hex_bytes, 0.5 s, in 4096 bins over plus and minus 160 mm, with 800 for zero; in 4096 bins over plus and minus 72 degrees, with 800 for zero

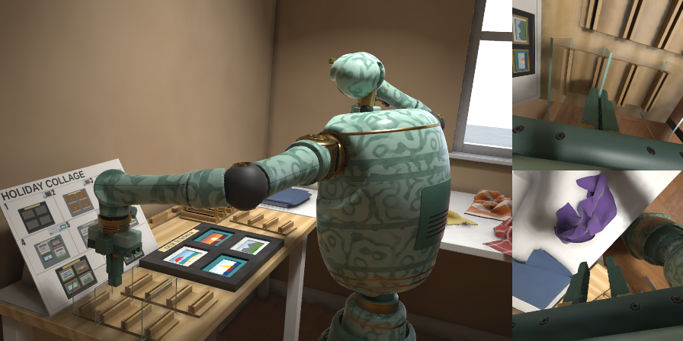R 411 299 1794, 0 100 -1, 50 -1 -87, 26. L -284 516 1003, -1 100 0, 92 0 -40, 2. Base. Camera 605, 1 24 97, 100 -6 0

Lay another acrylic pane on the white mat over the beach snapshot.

800800800800800800C408B27F26457DD7FE800FFF800800800
